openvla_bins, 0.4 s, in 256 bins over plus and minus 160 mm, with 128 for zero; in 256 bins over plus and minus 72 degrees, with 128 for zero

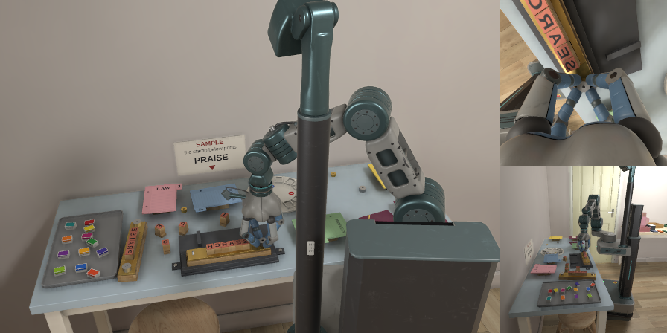R 34 199 1342, 4 86 52, 86 -29 41, 19, tips 0 -19 156, 19 0 156, 0 19 156, -19 0 157. Base. Camera 920, -4 -86 -52

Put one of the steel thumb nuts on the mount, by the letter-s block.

128 124 126 127 99 111 37 128 119 131 140 130 134 128 140 133 116 130 133 128 128 128
